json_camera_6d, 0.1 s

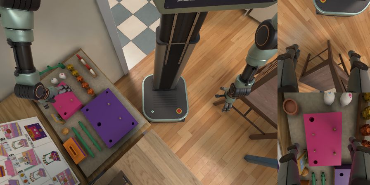R -422 27 782, -8 15 99, 73 -66 16, 126, tips 0 -75 146, 12 74 147, -12 74 147. L 551 45 964, 19 26 95, 0 -96 27, 126, tips 0 75 145, 12 -74 147, -12 -74 147. Base. Camera 1592, -7 -30 -95
{"right": {"position": [-0.422, 0.027, 0.782], "rotation": [-0.678, -0.733, 0.059, 0.731, -0.663, 0.160], "gripper": 0.126, "thumb": [0.000, -0.075, 0.146], "index": [0.012, 0.074, 0.147], "middle": [-0.012, 0.074, 0.147]}, "left": {"position": [0.551, 0.045, 0.964], "rotation": [-0.982, 0.055, 0.182, -0.005, -0.964, 0.267], "gripper": 0.126, "thumb": [0.000, 0.075, 0.145], "index": [0.012, -0.074, 0.147], "middle": [-0.012, -0.074, 0.147]}, "base": [0.000, 0.000, 0.000]}

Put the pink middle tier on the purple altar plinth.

{"right": {"position": [-0.422, 0.031, 0.794], "rotation": [-0.678, -0.733, 0.059, 0.731, -0.663, 0.161], "gripper": 0.126, "thumb": [0.000, -0.075, 0.146], "index": [0.012, 0.074, 0.147], "middle": [-0.012, 0.074, 0.147]}, "left": {"position": [0.551, 0.045, 0.963], "rotation": [-0.982, 0.055, 0.182, -0.004, -0.964, 0.268], "gripper": 0.126, "thumb": [0.000, 0.075, 0.145], "index": [0.012, -0.074, 0.147], "middle": [-0.012, -0.074, 0.147]}, "base": [0.000, 0.000, 0.000]}
